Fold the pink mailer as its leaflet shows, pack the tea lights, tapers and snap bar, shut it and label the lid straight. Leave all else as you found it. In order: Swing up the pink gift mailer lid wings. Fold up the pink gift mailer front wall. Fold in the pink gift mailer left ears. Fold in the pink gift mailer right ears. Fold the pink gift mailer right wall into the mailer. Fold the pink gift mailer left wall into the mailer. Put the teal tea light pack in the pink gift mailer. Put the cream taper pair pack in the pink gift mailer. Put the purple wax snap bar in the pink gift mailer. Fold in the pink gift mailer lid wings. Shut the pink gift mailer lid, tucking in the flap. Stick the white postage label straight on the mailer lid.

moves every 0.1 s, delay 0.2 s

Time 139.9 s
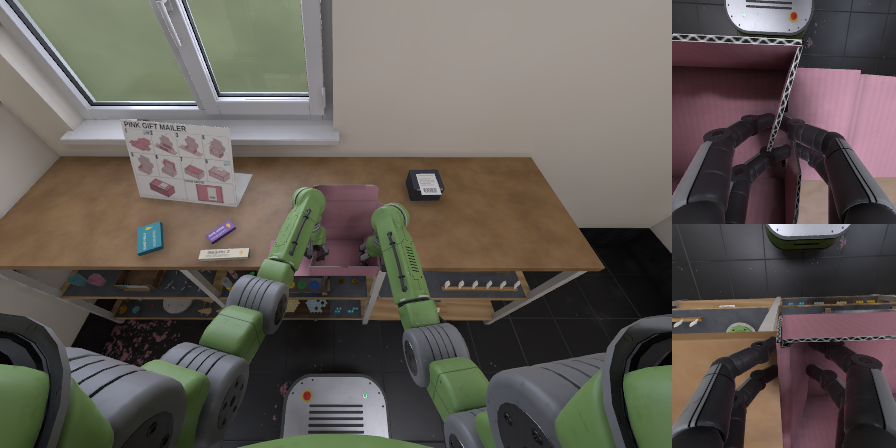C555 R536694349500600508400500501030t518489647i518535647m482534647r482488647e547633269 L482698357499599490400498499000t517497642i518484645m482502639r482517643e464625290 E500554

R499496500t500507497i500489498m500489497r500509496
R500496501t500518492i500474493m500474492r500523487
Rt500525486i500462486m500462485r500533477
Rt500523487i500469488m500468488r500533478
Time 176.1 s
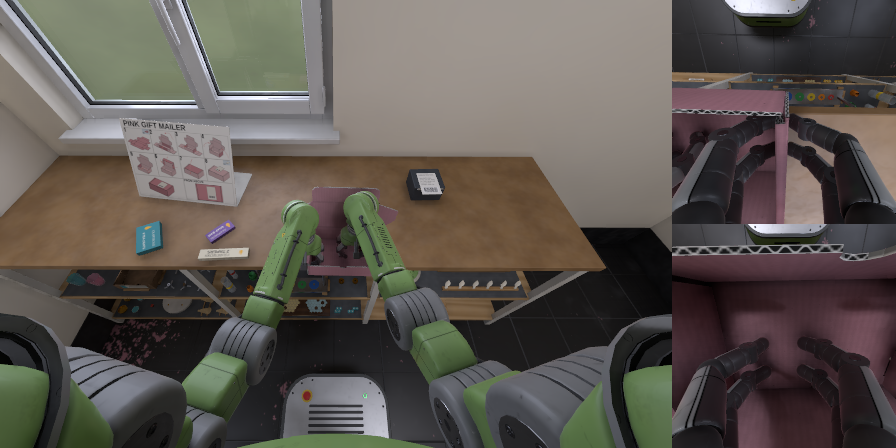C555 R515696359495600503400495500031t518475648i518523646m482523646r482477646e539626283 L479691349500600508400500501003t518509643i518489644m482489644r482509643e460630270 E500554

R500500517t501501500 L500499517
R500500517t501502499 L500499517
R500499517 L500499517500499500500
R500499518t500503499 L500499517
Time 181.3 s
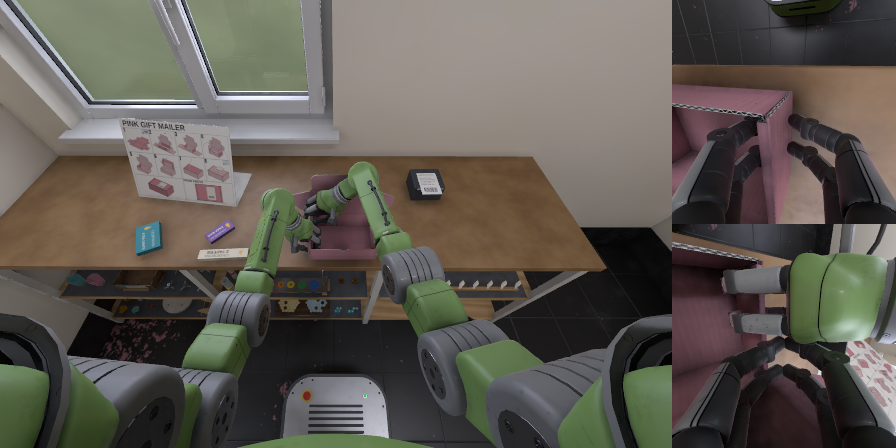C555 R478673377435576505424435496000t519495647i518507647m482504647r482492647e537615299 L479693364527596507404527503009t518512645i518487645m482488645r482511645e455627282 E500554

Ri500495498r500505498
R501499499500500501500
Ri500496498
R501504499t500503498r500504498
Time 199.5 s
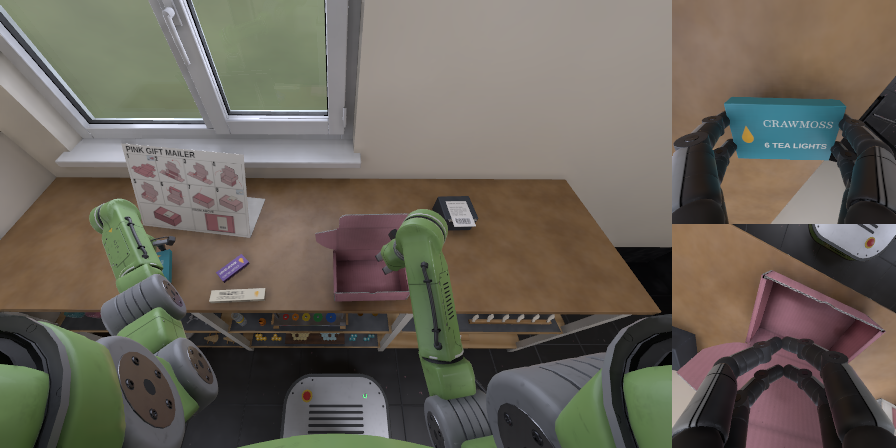C555 R540659330500596529410512459000t519492646i518505646m482505646r482492646e552627241 L361686340484599496530501405114t519566648i518436648m482436648r482565648e420617282 E500554

L565491511501522498500e530510486
L565490506501522498500e529511483
Rr500503498 L565489500501523498500
L565489495501523499500
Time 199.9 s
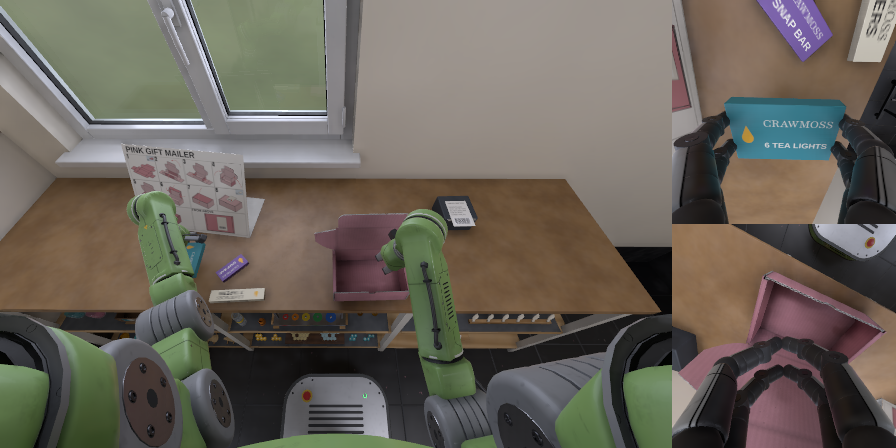C555 R540659330500596529410512459000t519492646i518505646m482505646r482492646e551627241 L386682345486599501500501400114t519566648i518436648m482436648r482565648e433620277 E500554

Rt500502499 L566490490502522499500
Rr500503499 L565490488502522500500
Rm500497498 L565490487502522500500
Ri500497499 L564490488501522500500
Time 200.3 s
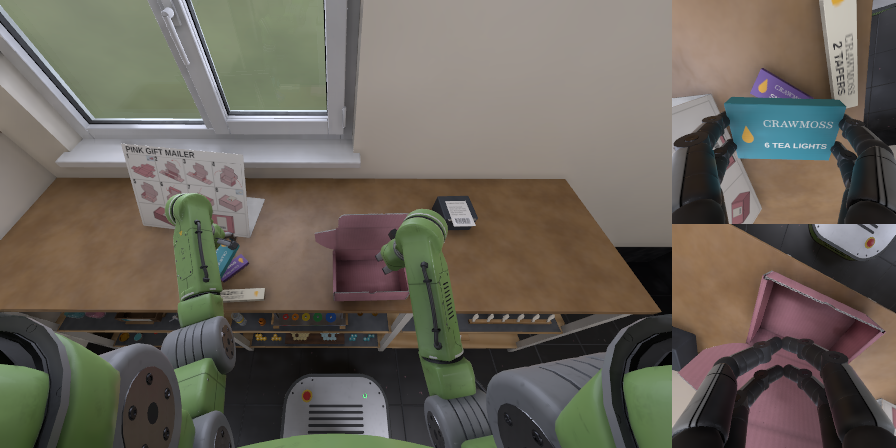C555 R540658330500596529410512459000t519492646i518505646m482505646r482492645e551627241 L413678344487599508468503405114t519566648i518436648m482436648r482565648e444624266 E500554

L564490488501522499500
L564490487501523499500
L564490485502523500500
L564489483502522500500
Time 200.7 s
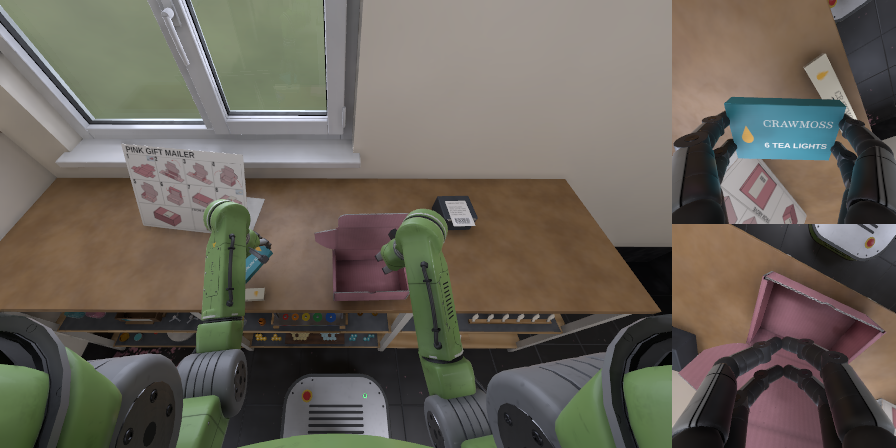C555 R540658330500596529410512459000t519492646i518505646m482505646r482492646e551627241 L439674339490599514441505420114t519566648i518436648m482436648r482565648e451624255 E500554

L562490479502522501500
L560490476502522501500
L559490471503522502500e497501484
L558490468503522502500
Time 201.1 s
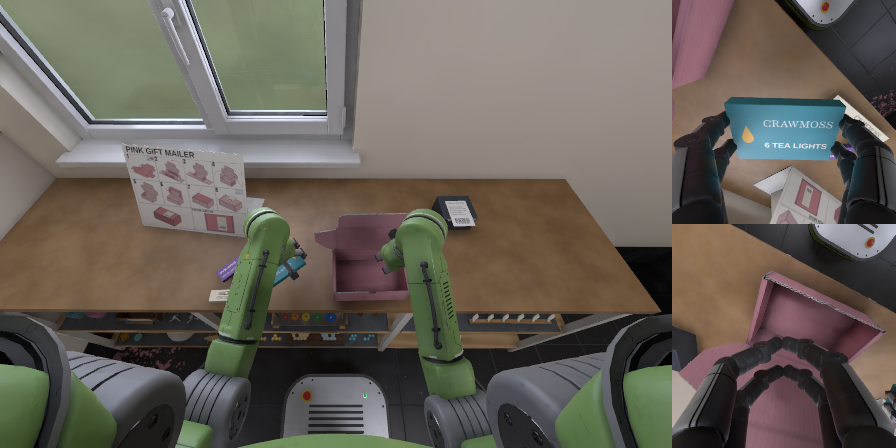C555 R540659330499596529410512459000t519492646i518505646m482505646r482492646e551627241 L464671332493598519419505442114t519566648i518436648m482436648r482565648e453624247 E500554

Rm500496499 L556491466503522502500
Rr500504499 L556490466503522502500
L557490465503522503500
L553491468502520503500
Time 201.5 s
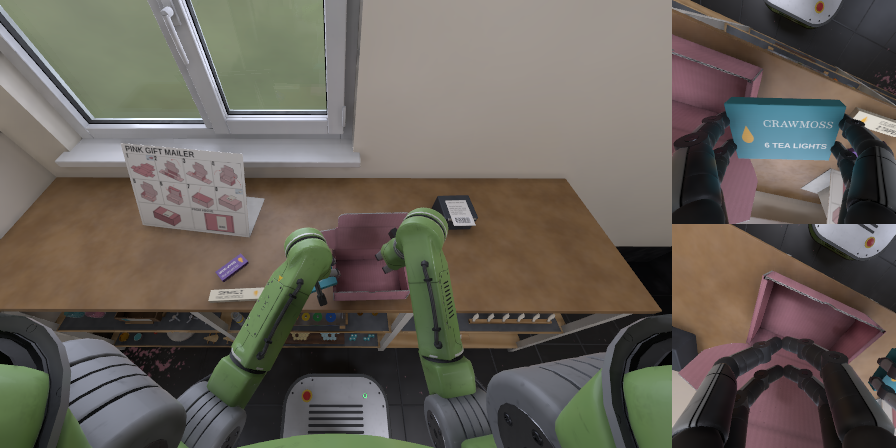C555 R540658330499596529410512459000t519492646i518505646m482505646r482492646e551627242 L488666320496597525405503470114t519566648i518436648m482436648r482565648e451623241 E500554

Ri500496498 L534494479501513501500
L514497491500506499500
hold
hold
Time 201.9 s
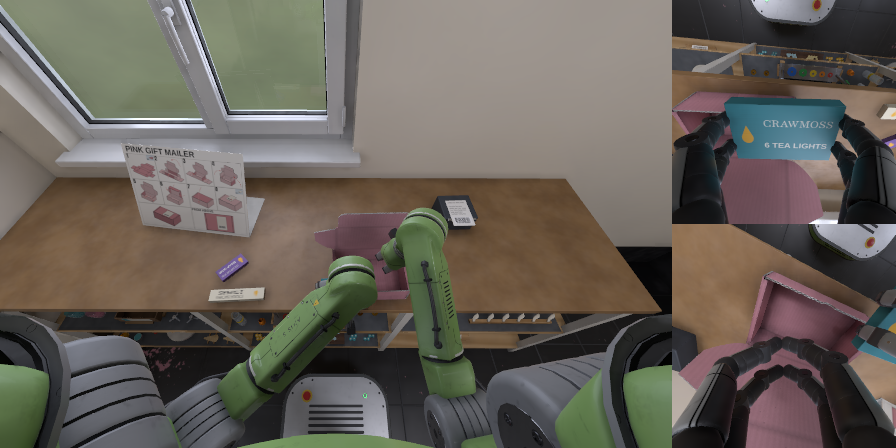C555 R540658330499596529410512459000t519492646i518505646m482505646r482492646e551627242 L507664309498596530400499496114t519566648i518436648m482436648r482565648e451622242 E500554

hold
hold
hold
L499499500
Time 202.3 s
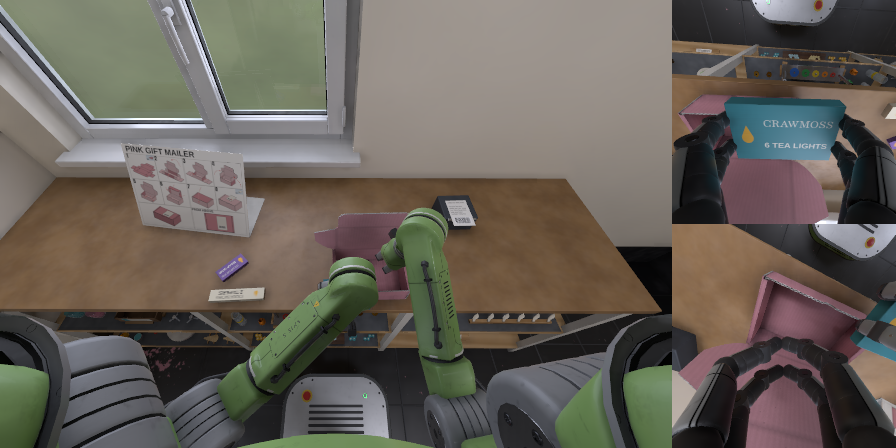C555 R540658330499596529410512459000t519492646i518504646m482505646r482492646e551627242 L508663308500596529400501497114t519566648i518436648m482436648r482565648e451622242 E500554

hold
hold
hold
B498496500
B491486500
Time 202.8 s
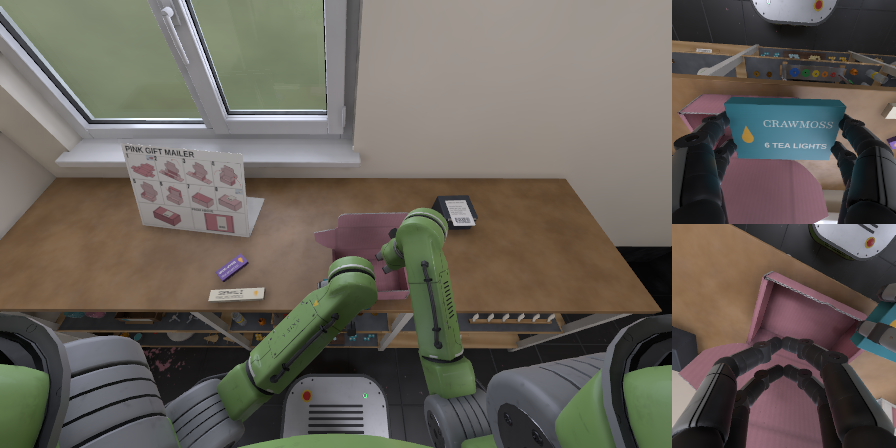C555 R540658330499596529410512459000t519492646i518504646m482505646r482492646e551627242 L508663309500596529400501497114t519566648i518436648m482436648r482565648e451622242 E500554

B482473500
B475463500
B474459500
B476463499
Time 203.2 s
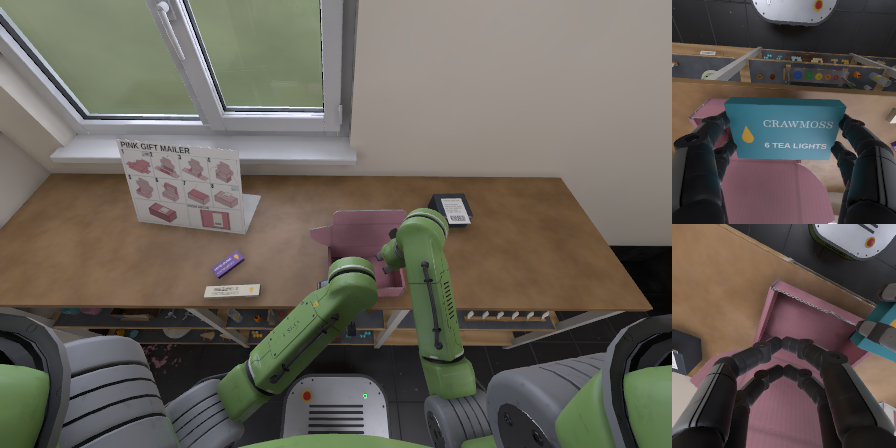C555 R541658329500596529410512459000t519492646i518504646m482505646r482492646e552627240 L510663307501596529400501497114t519566648i518436648m482436648r482565648e452622241 E500554

L500500500 B484475499
hold
hold
hold
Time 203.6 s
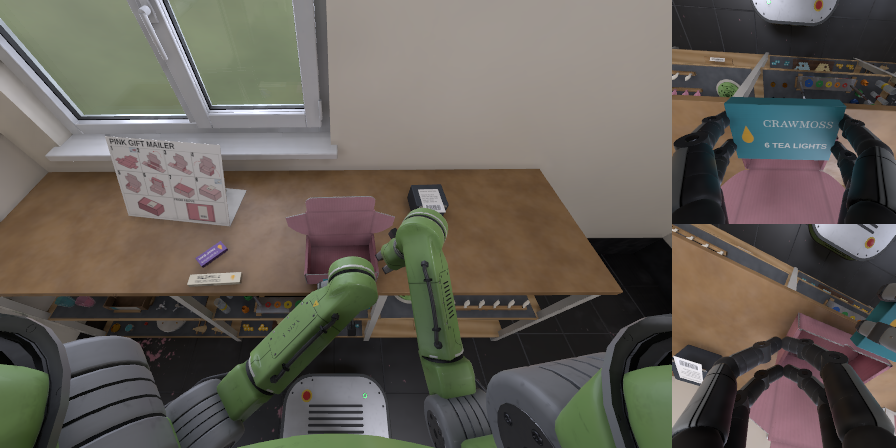C555 R538658331498595530410511459000t519492646i518504646m482505646r482492646e546627245 L506663310499595530400500497114t519566648i518436648m482436648r482565648e446622245 E500554

hold
Rr500503498
hold
Ri500497499
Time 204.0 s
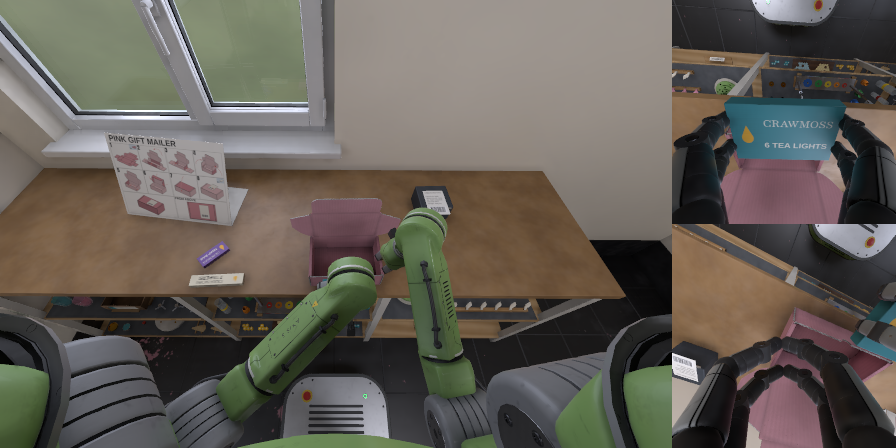C555 R541658329500596529410512459000t519492646i518504646m482505646r482492646e553627240 L509664308500596529400501497114t519566648i518436648m482436648r482565648e454622240 E500554

Rm500497498r500503499
hold
Lr500455501
R499500500 L498500501
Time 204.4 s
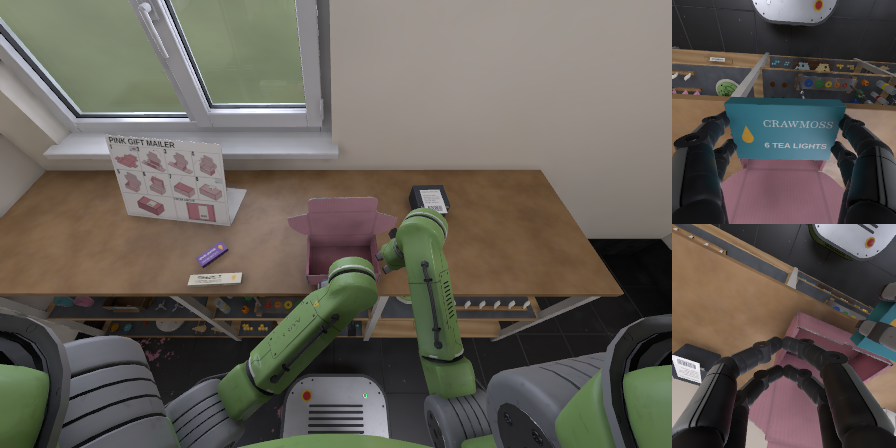C555 R539658330499596529410512459000t519492646i518505646m482505646r482492646e550627242 L508663309500596529400500497114t519566648i518436648m482436648r482565648e450622243 E500554

R515505505498500500500 L500503515499500500500
R535511512496500500500 L500507537496500500500
R548516519494500499500 L499511553495500500500
R551517521494499499500 L499512559495500500500
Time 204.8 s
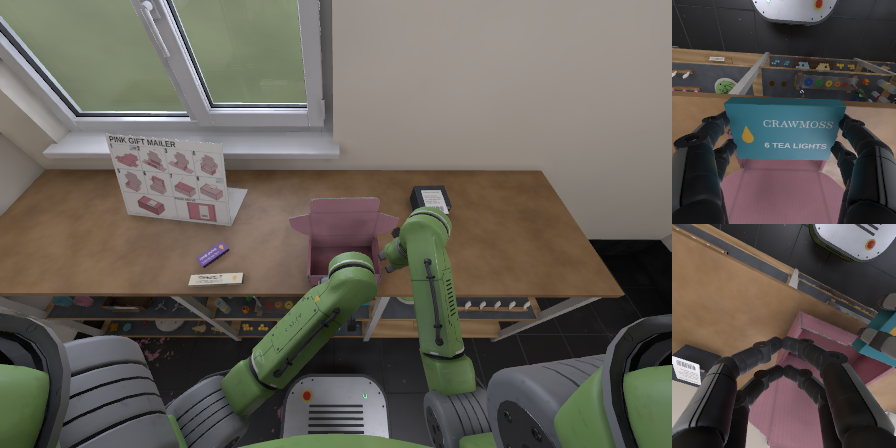C555 R544659332500596527410511458000t519492646i518505646m482505646r482492646e551627243 L508665313500596528400501497114t519566648i518436648m482436648r482565648e453623244 E500554

R536513515495499499500 L498512559495500500500
R516505506498500499500m500496499 L498511557495500500500
L497507539497501499500
L498501516
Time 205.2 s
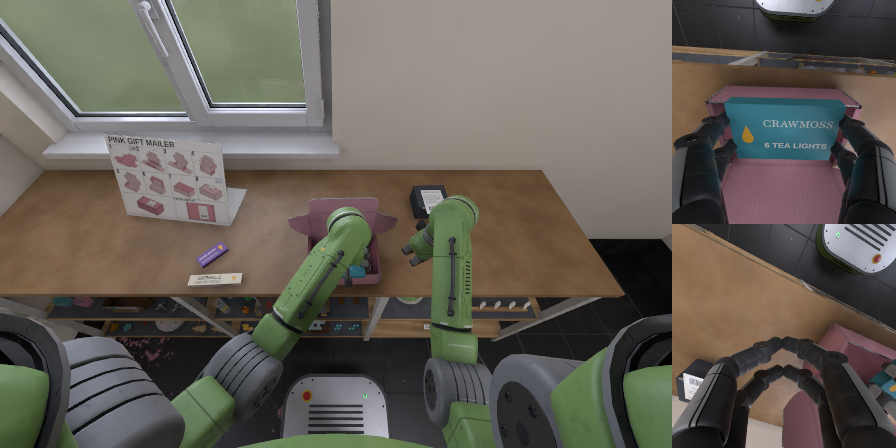C555 R560666338499598519410508457000t519492646i518505646m482505646r482492646e551628252 L507670336499598519400500497114t519566648i518436648m482436648r482565648e463622258 E500554

Rr500504499 L499498501501500500500
L499498498
Ri500496498
Rt500503499
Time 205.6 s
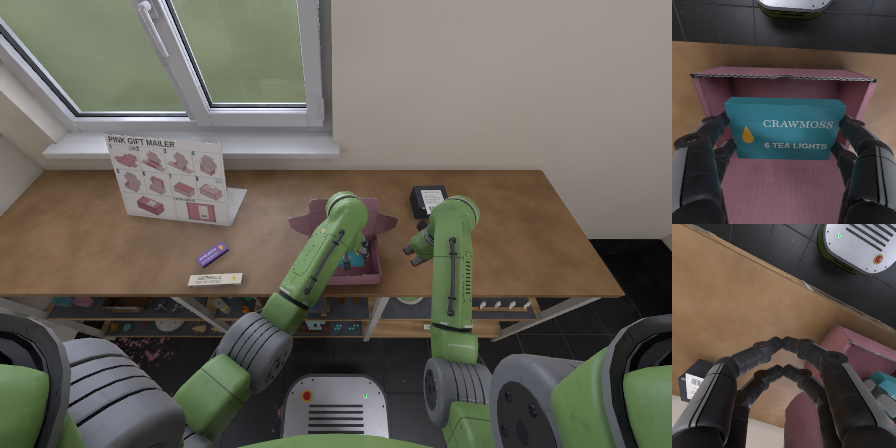C555 R561665338500598520410509457000t519492646i518505646m482505646r482492646e552628253 L507671344500599517400500497114t519566648i518436648m482436648r482565648e467621268 E500554

hold
hold
R500499500
hold
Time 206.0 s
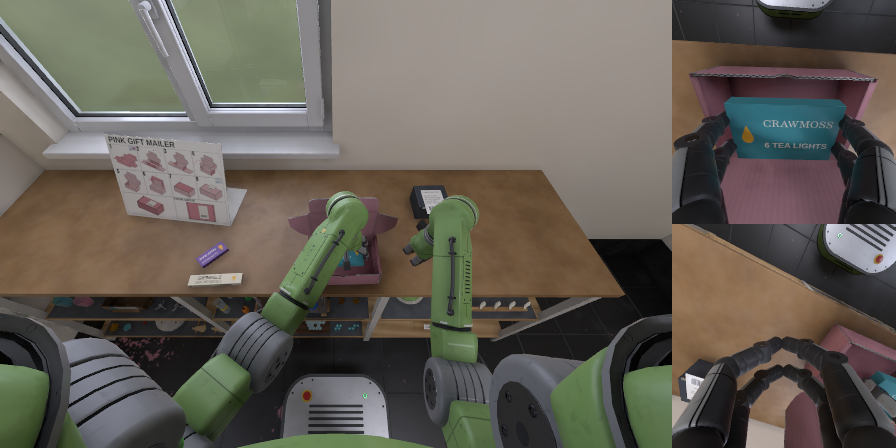C555 R561665338500598520410509457000t519492646i518505646m482505646r482492646e552628253 L507672344500599517400500497114t519566648i518436648m482436648r482565648e467621267 E500554

hold
Rt500502499
hold
L500501502
L500507509
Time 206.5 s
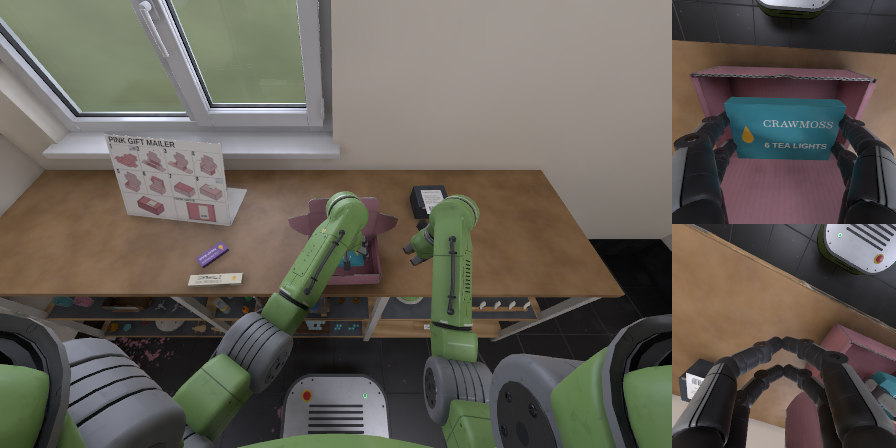C555 R561665338500598520410509457000t519492646i518505646m482505646r482492646e552628253 L507671344500599517400500497114t519566648i518436648m482436648r482565648e467621268 E500554

L500514514
L499521511
L499525504
L499527499
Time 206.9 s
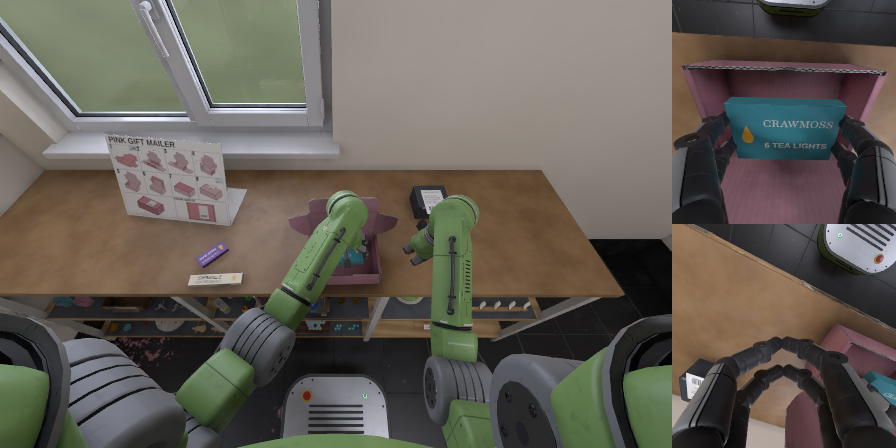C555 R561665338500598520410509457000t519492646i518505646m482505646r482492646e552628253 L507675347500599517400500497114t519566648i518436648m482436648r482565648e468621271 E500554

R499499498 L500527498
L500527498
Rm500497498r500503498 L499525499
L499520499
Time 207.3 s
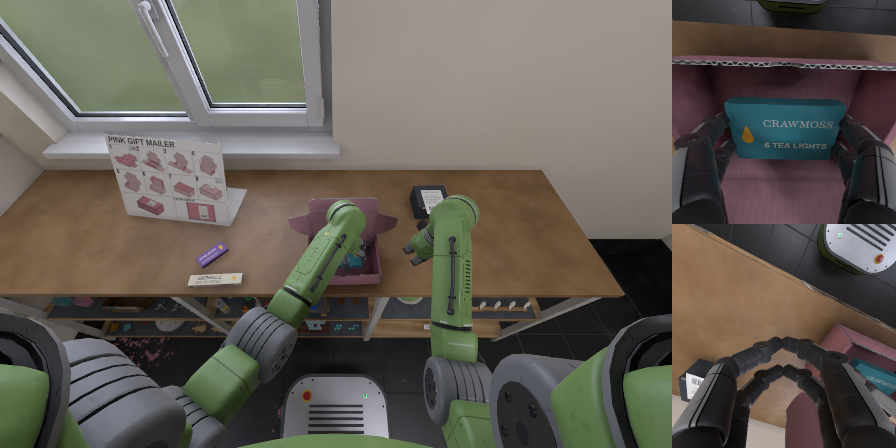C555 R561665338500598520410509457000t519492646i518505646m482505646r482492646e552628253 L507686348500599517400500497114t519566648i518436648m482436648r482565648e469624271 E500554

Ri500497499 L500514499
Rr500503499 L500507499
hold
hold
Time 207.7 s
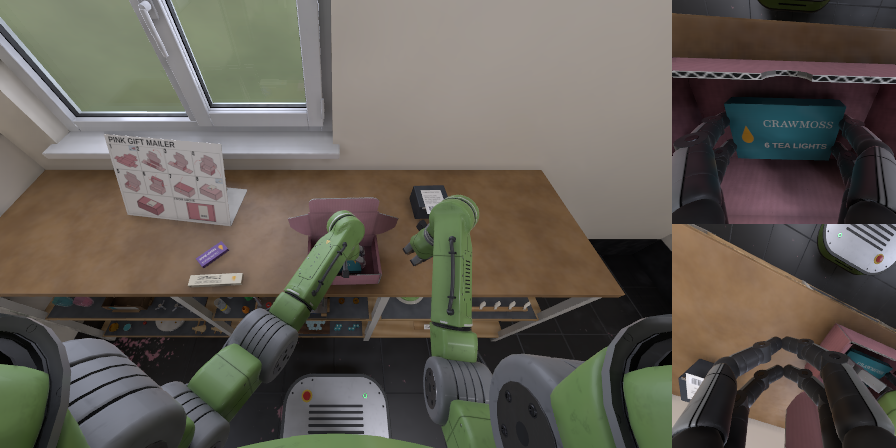C555 R561665338500598520410509457000t519492646i518505646m482505646r482492645e552628253 L507695348500599517400500497114t519566648i518436648m482436648r482565648e469627271 E500554

Lt500477504i500538502m500539502r500459502
Lt500489502i500517503m500518503r500482503
Lt500501500i500499500m500499500r500500501
Lr500501500
Lt500501500i500499500m500499500r500501500
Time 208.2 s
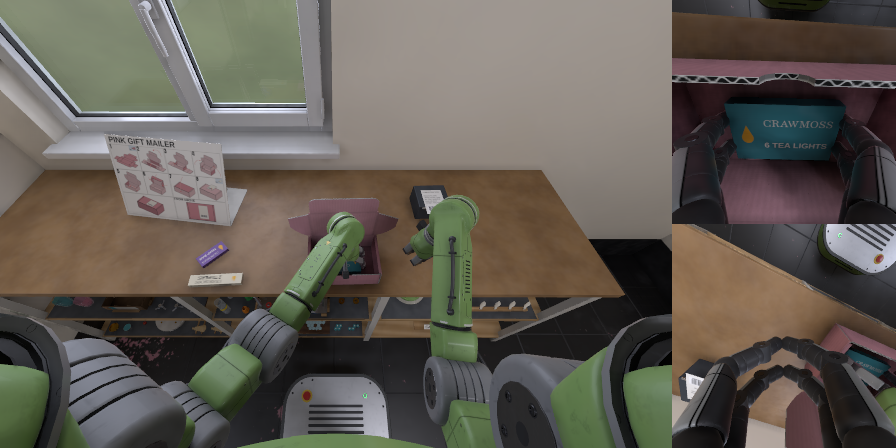C555 R561665338500598520410509457000t519492646i518505646m482505646r482492646e552628253 L507695349500599517400500497115t519566648i518435648m482435648r482566648e469627271 E500554

Lt500501500i500499500m500499500r500501500
Lt500503501i500497501m500497501r500503501
Lt500505500i500495500m500495500r500504500
Ri500496498m500496499 Lt500504499i500496499m500495499r500504499
Li500497499
Lr500502499
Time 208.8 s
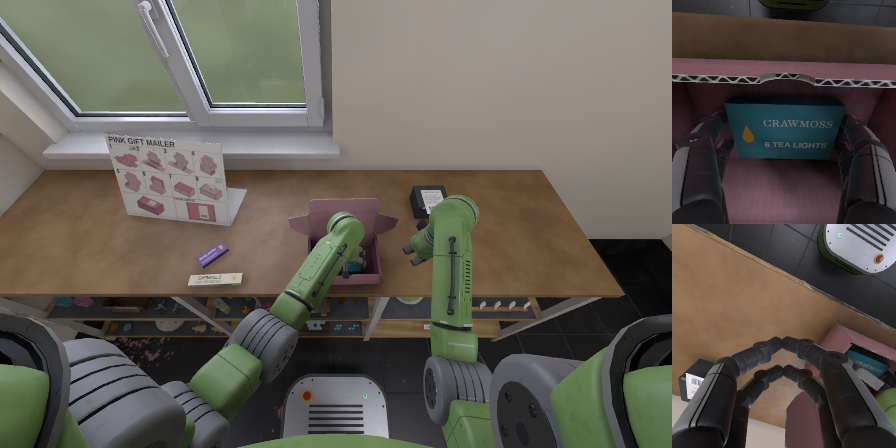C555 R561665338500598520410509457000t519492646i518505646m482505646r482492646e552628253 L507695349500598517400500497126t519572648i518429648m482430648r482571648e469627271 E500554

Rr500504499
Lm500499500
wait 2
L499494499
L499487499
L500479499
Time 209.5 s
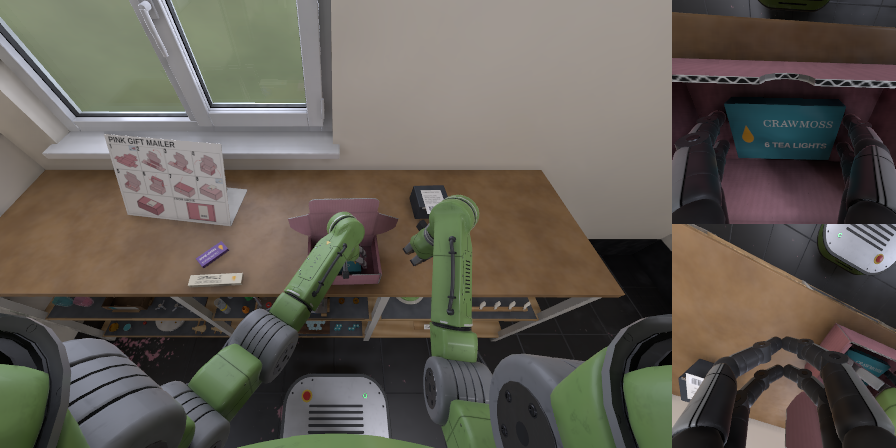C555 R561665338500598520410509457000t519492646i518504646m482505646r482492646e552628253 L507695349500599517400500497126t519574647i518426647m482426647r482574647e469627271 E500554

L500474499
L500479499
L499490499
hold
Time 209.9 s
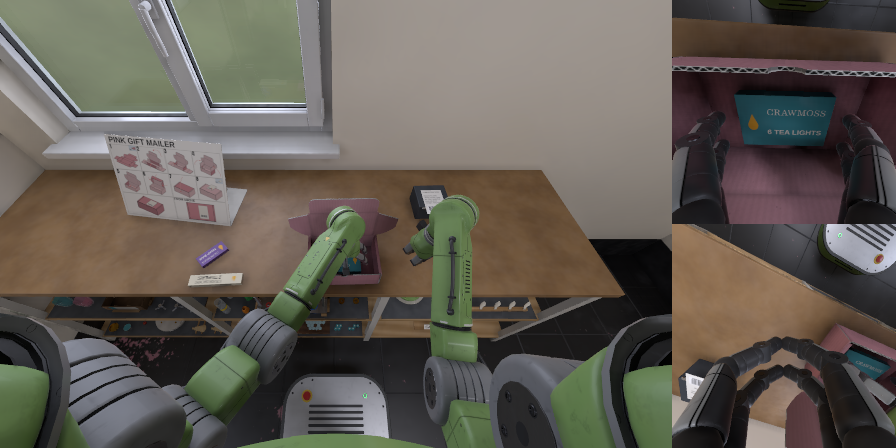C555 R561665338500598520410509457000t519492646i518504646m482505646r482492646e552628253 L507688348500598518400500497126t519574647i518426647m482426647r482574647e468625271 E500554

hold
L492477498499495499500t500499500i500501500m500501500r500499500
L483457495499490498500t500493500i500506500m500507500r500494500
L466454492498480497500t500489500i500511500m500512500r500489500
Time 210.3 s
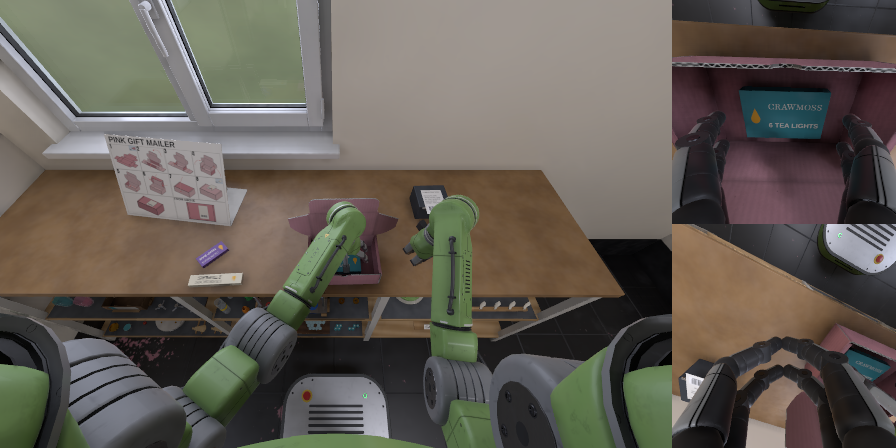C555 R561665338500598520410509457000t519492646i518504646m482505646r482492646e552628253 L507685349500598517400500497126t519574647i518426647m482426647r482574647e468624271 E500554

L451468488497472496500t500489499i500511499m500511499r500489499
L442479488496469496500t500492499i500510499m500510499r500490499e479495486
L439487489496470496500t500494500i500511500m500511500r500489500
L437493491496472497500t500495500i500512500m500512500r500488500
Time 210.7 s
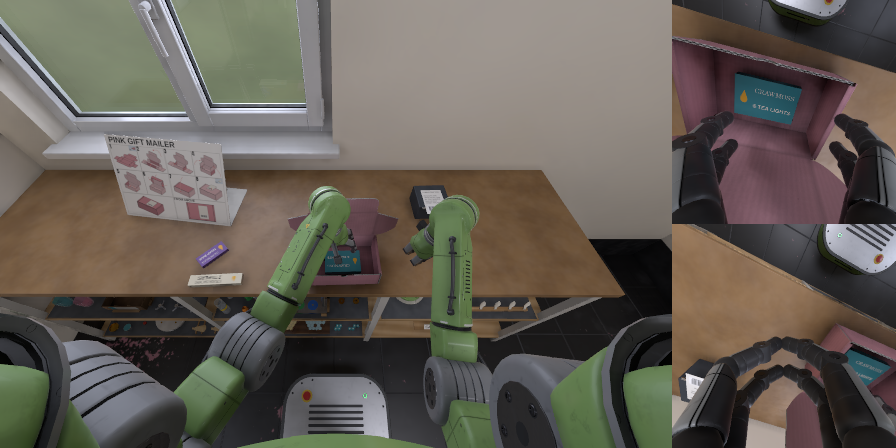C555 R561665338500598520410509457000t519492646i518504646m482505646r482492646e552628253 L495670346500599515404504472109t519563647i518437647m482438647r482563647e463620267 E500554

Rm500497498 L436498492496475498500t500494500i500512500m500512500r500488500
L437502494497477498500t500493500i500511500m500510500r500490500
Ri500497499 L437504495497478499500t500492500i500505500m500505500r500495500
L437506495497479499500t500492500i500504500m500504500r500496500
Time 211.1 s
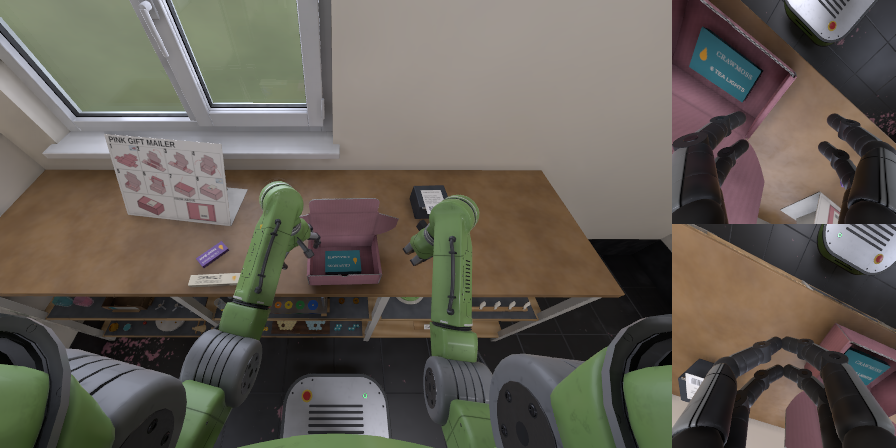C555 R561665338500598520410509457000t519492646i518504646m482505646r482492646e552628253 L470666342501599510423507437088t518555647i518451647m482451647r482549647e456618261 E500554

L437507496498480500500t500499500i500501500m500501500r500499500
L437509495498479500500t500496500i500513499m500513499r500487499
L437510493498477500500t500499500i500501500m500501500r500499500
L438512491497474500500i500499500m500499500r500501500
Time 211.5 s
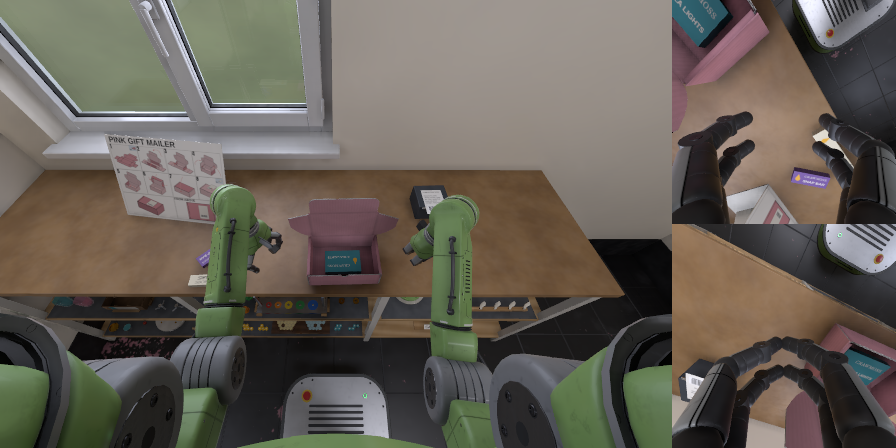C555 R561665338500598520410509457000t519492646i518505646m482506646r482493646e552628253 L444669340501600507445506417073t518546647i518457647m482457647r482543647e450618260 E500554

L439514489497472500500t500497500i500495500m500495500r500505500
L440514487497471500500i500497500
L444514486497472500500
L464508491498481501500
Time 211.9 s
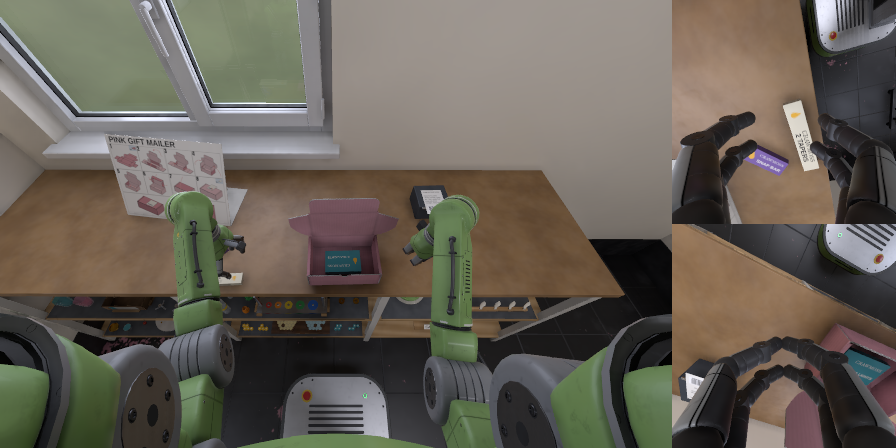C555 R561665338500598520410509457000t519492646i518505646m482506646r482493646e552628253 L419674337501600503477503403069t518545647i518460646m482459646r482541646e444618263 E500554

L486503496
hold
hold
hold
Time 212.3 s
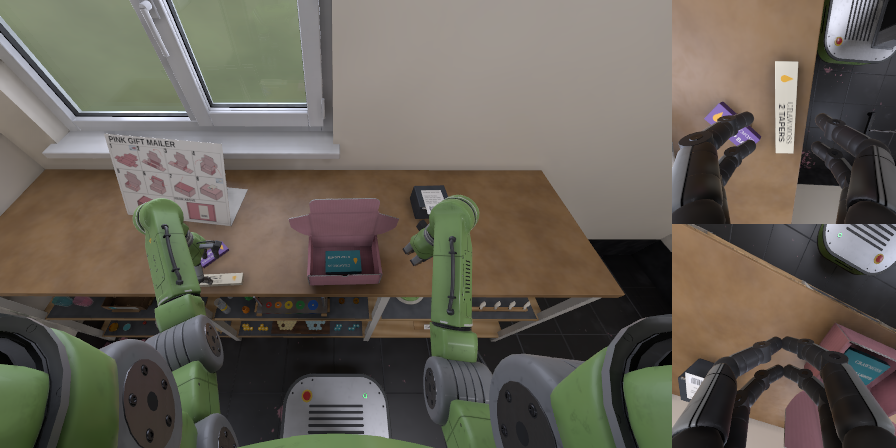C555 R561665338500598520410509457000t519492646i518505646m482506646r482493646e553628253 L404678334501600500504500400068t518542647i518458646m482458646r482542646e440618266 E500554

hold
L499511499
Ri500496498 L499521499
L499527499500499500500
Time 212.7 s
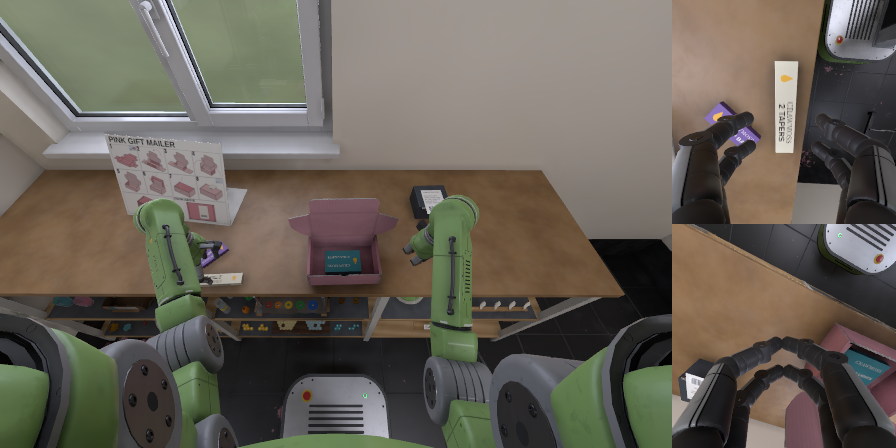C555 R561665338500598520410509457000t519492646i518505646m482506646r482493646e552628253 L404678334500600500504500400068t518542647i518458646m482458646r482542646e439618266 E500554

L500526500
L501527499
L500525499
L500521499
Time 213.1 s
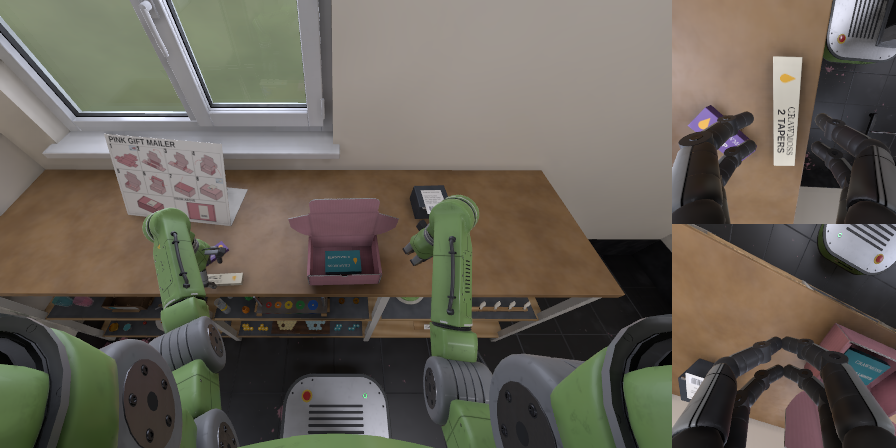C555 R561665338500598520410509457000t519492646i518504646m482506646r482493646e552628253 L403688334501600499505499400068t518542647i518458646m482458646r482542646e439621266 E500554

L500515499
L501508499
hold
L501501498
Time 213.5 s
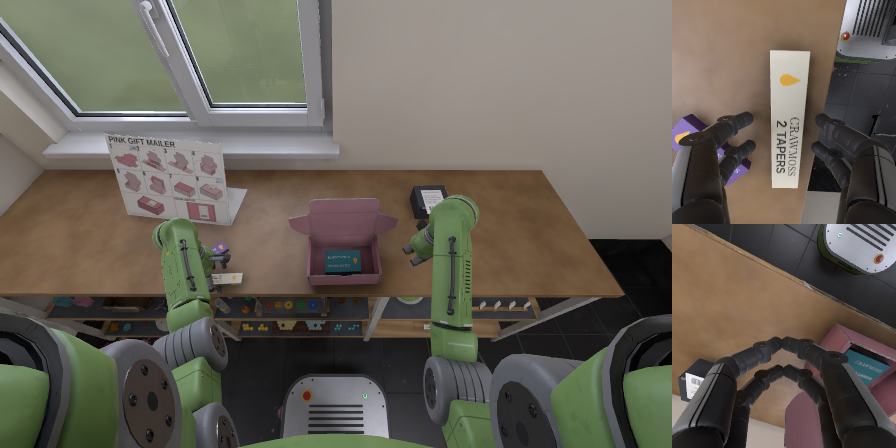C555 R561665338500598520410509457000t519492646i518504646m482506646r482493646e552628253 L403697334501600500505500400068t518542647i518458646m482458646r482542646e439624267 E500554

hold
Lt500497500i500503500m500503500r500497500
Lt500492500i500509500m500509500r500492500
Lt500488500i500512500m500512500r500488500
Lt500488500i500512500m500512500r500488500
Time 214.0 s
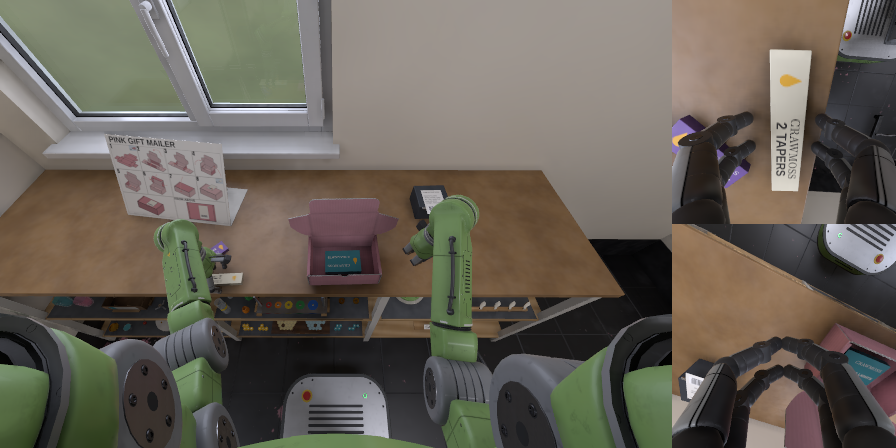C555 R561665338500598520410509457000t519492646i518504646m482506646r482493646e552628253 L403697334500600500505500400068t518542647i518458646m482458646r482541646e439625267 E500554

Lt500488500i500512500m500512500r500488500
Lt500488500i500512500m500512500r500489500
Lt500489500i500512500m500512500r500489500
Ri500497499 Lt500499499i500507500m500501500r500493500
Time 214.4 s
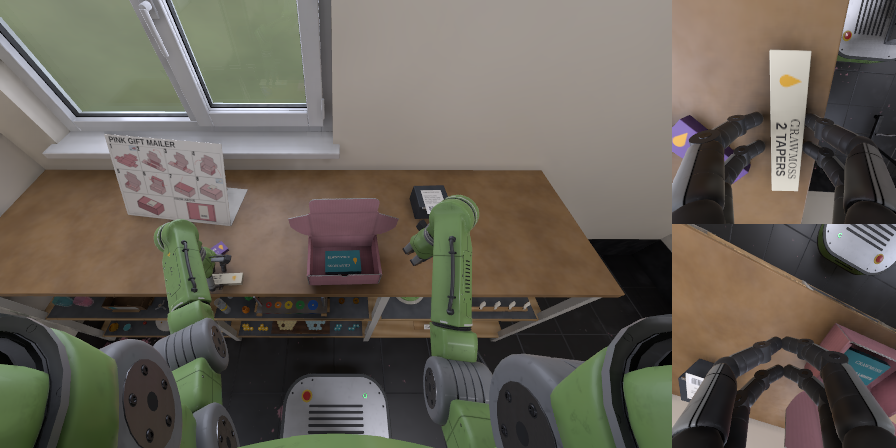C555 R561665338500598520410509457000t519492646i518504646m482506646r482493646e552628253 L403697334500600500505500400041t518528647i518470646m482472646r482529646e439625267 E500554

Lt500490496i500513495m500514495r500487496
Lt500480491i500527488m500527488r500473488
Lt500473488i500536482m500537482r500464482
Li500535483m500535483
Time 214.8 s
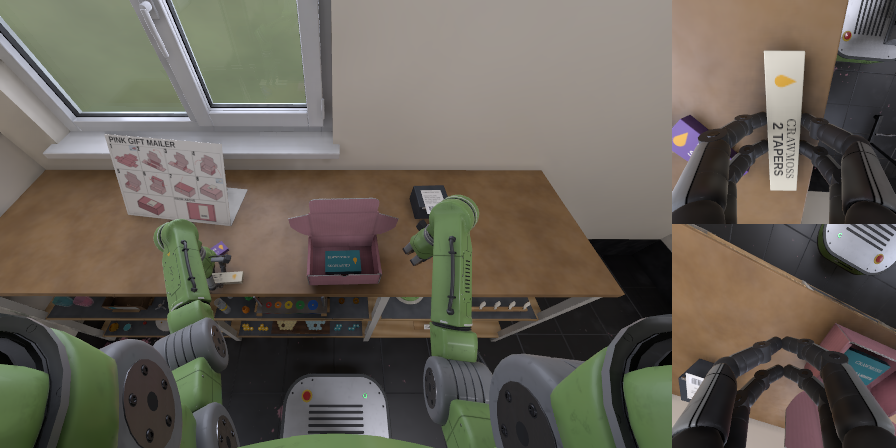C555 R561665338500598520410509457000t519492646i518505646m482506646r482493646e552628253 L403697334500600500505500400032t518524647i518476647m482476647r482524647e439624267 E500554

hold
Rm500496499
hold
L502497499
L509480501e504498497
Rm500496498 L518461503e507493496
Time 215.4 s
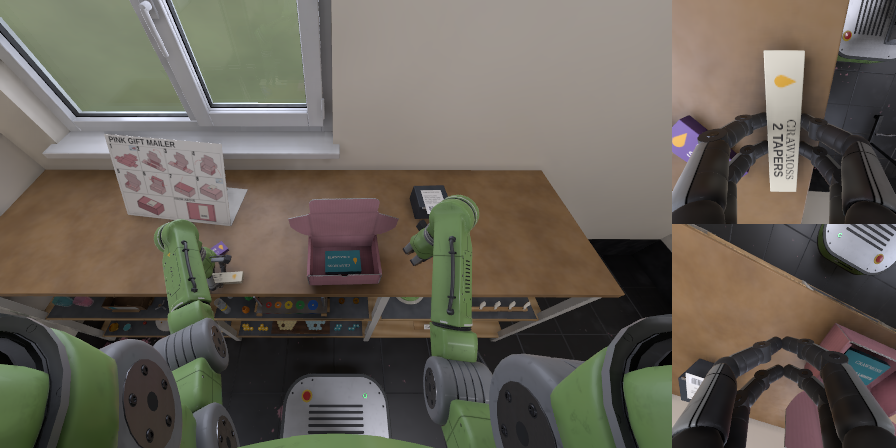C555 R561665338500598520410509457000t519492646i518505646m482506646r482493646e552628253 L403698334500600500505500400029t518522646i518477646m482478646r482522646e439625267 E500554

L534459505
L549469504
Ri500496498 L558479504
L560482505500501499500
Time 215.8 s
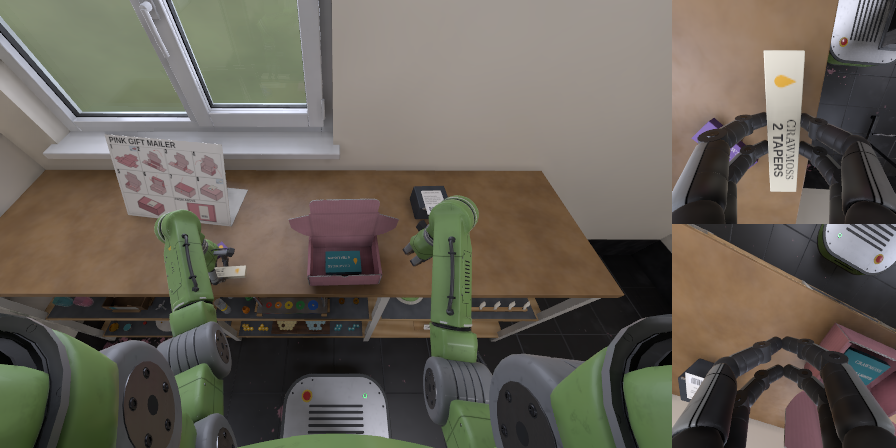C555 R561666338500598520410509457000t519492646i518505646m482505646r482493646e552628253 L411687335500600500505500400029t518522646i518477646m482478646r482522646e443623264 E500554

L561486505
L561488505499501499500
L561489504
L561489504500501499500
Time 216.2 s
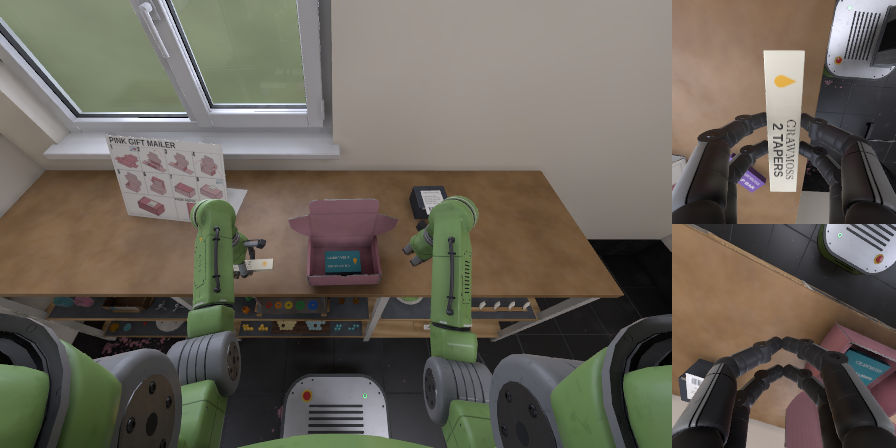C555 R561666338500598520410509457000t519492646i518504646m482505646r482493646e552628253 L434680337500600500504500400029t518522646i518477646m482478646r482522646e448620261 E500554

L561489503
L561490502e513498508
L562491502
L562493503
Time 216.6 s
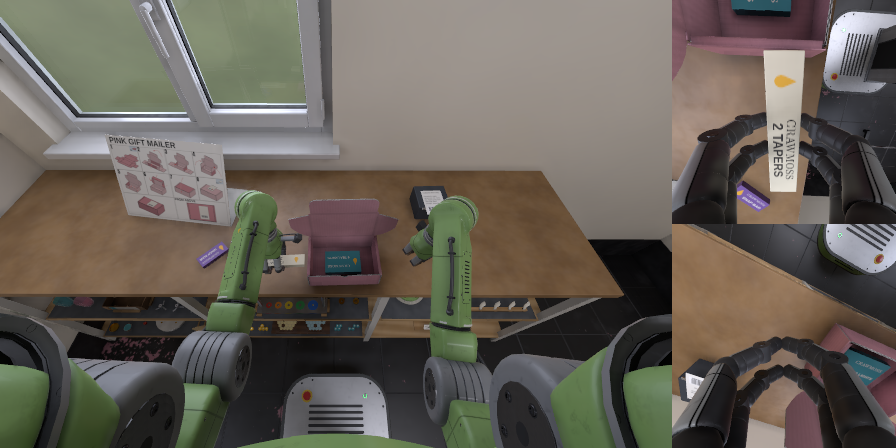C555 R561666338500598520410509457000t519492646i518504646m482505646r482493646e552628253 L459676339499600500503500400029t518522646i518477646m482478646r482522646e454617262 E500554

Rr500503499 L562494504500501499500
L562497504
L562499505
L558500505
